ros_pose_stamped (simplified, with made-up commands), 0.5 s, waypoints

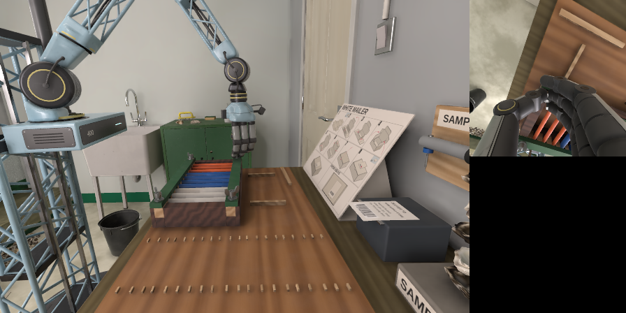R 644 53 103, 0 0 -100, 29 -96 0, 0, tips 0 -12 175, 30 -5 172, 0 8 179, -30 10 178. Camera 595 -820 322, 3 96 -27, 100 -4 -5
pose: {position: {x: 0.6438, y: 0.0528, z: 0.1027}, orientation: {x: -0.989, y: -0.145, z: 0.001, w: 0.002}}
gripper: {position: 0.0000}
thumb: {thumb_x: 0.0000, thumb_y: -0.0120, thumb_z: 0.1749}
index: {index_x: 0.0303, index_y: -0.0051, index_z: 0.1716}
middle: {middle_x: 0.0000, middle_y: 0.0084, middle_z: 0.1787}
ring: {ring_x: -0.0303, ring_y: 0.0097, ring_z: 0.1782}

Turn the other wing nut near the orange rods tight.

pose: {position: {x: 0.6435, y: 0.0487, z: 0.1038}, orientation: {x: -0.999, y: 0.046, z: 0.001, w: 0.001}}
thumb: {thumb_x: 0.0000, thumb_y: 0.0125, thumb_z: 0.1616}
index: {index_x: 0.0303, index_y: -0.0046, index_z: 0.1717}
middle: {middle_x: 0.0000, middle_y: -0.0148, middle_z: 0.1669}
ring: {ring_x: -0.0303, ring_y: -0.0081, ring_z: 0.1698}
